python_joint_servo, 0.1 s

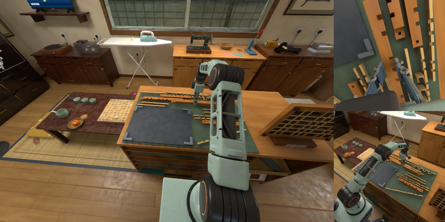R joints 6 60 7 56 -7 64 -88, 688 -28 78, 0 0 -100, 100 -2 0, 31. Torso joints 339. Base. Head 5 48. Camera -1 142 694, 67 6 -74, 9 -100 0
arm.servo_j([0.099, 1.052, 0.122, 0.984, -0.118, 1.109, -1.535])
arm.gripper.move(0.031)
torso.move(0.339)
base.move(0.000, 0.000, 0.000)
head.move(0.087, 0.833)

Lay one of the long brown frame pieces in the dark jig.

arm.servo_j([0.080, 0.954, 0.125, 1.128, -0.117, 1.066, -1.501])
arm.gripper.move(0.001)
head.move(0.088, 0.833)
